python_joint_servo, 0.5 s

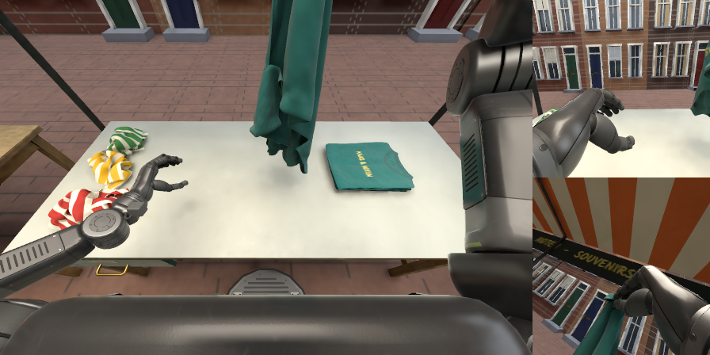R joints 104 18 -27 88 45 -58 26, 487 -58 1680, 79 55 -26, 22 15 96, 0, tips 14 40 125, 21 52 126, 4 54 127, -13 47 122, -27 49 109. L joints -28 76 -9 132 135 32 -35, 401 266 1027, 60 -53 -60, -79 -30 -53, 55, tips 15 -12 125, 21 -82 126, 4 -82 126, -12 -82 121, -28 -85 109. Torso joints 381. Base. Head 0 54. Camera 65 1 1464, 59 0 -81, 0 -100 0
right.servo_j([1.809, 0.313, -0.468, 1.537, 0.777, -1.017, 0.449])
right.gripper.move(0.000)
right.move_thumb(0.014, 0.040, 0.125)
right.move_index(0.021, 0.052, 0.126)
right.move_middle(0.004, 0.054, 0.127)
right.move_ring(-0.013, 0.047, 0.122)
right.move_little(-0.027, 0.049, 0.109)
left.servo_j([-0.481, 1.328, -0.153, 2.312, 2.350, 0.553, -0.618])
left.gripper.move(0.055)
left.move_thumb(0.015, -0.012, 0.125)
left.move_index(0.021, -0.082, 0.126)
left.move_middle(0.004, -0.082, 0.126)
left.move_ring(-0.012, -0.082, 0.121)
left.move_little(-0.028, -0.085, 0.109)
torso.move(0.381)
base.move(0.000, 0.000, 0.000)
head.move(-0.002, 0.942)

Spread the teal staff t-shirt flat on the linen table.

right.servo_j([1.809, 0.312, -0.468, 1.537, 0.777, -1.015, 0.449])
right.move_thumb(0.020, 0.074, 0.109)
right.move_index(0.019, 0.032, 0.117)
right.move_middle(0.005, 0.042, 0.121)
right.move_little(-0.027, 0.048, 0.109)
left.servo_j([-0.218, 0.998, -0.452, 2.379, 2.518, 0.813, -0.816])
left.move_index(0.021, -0.082, 0.125)
left.move_middle(0.004, -0.081, 0.125)
